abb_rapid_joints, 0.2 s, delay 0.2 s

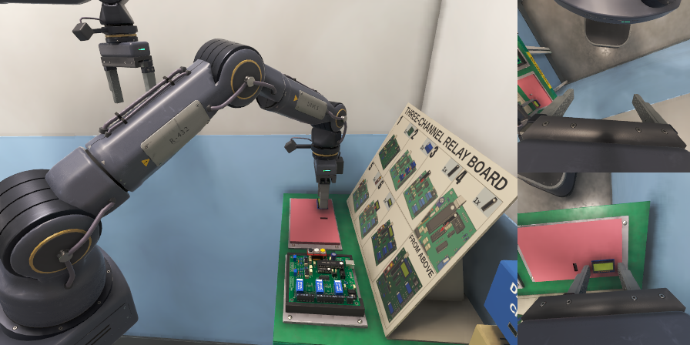R joints 11 57 -13 53 -9 65 50, 613 -389 38, 0 0 -100, 90 43 0, 51. L joints -44 25 1 82 -15 87 47, 377 -16 319, 0 0 -100, 0 100 0, 110. Torso joints 507. Base. Camera -75 -631 460, 76 49 -43, 52 -85 -4
T_ROB_R: MoveAbsJ [11.3,56.6,-13.0,52.8,-8.9,65.2,49.9], vmax, fine, tool0;
T_ROB_R: g_MoveTo 51.0;
T_ROB_L: MoveAbsJ [-43.7,25.0,1.0,82.5,-14.6,87.1,47.2], vmax, fine, tool0;
T_ROB_L: g_MoveTo 110.0;
Set_torso [506.7];
Set_base [0.0,0.0,0.0];

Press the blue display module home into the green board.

T_ROB_R: MoveAbsJ [11.6,57.0,-13.0,53.0,-8.9,64.4,49.8], vmax, fine, tool0;
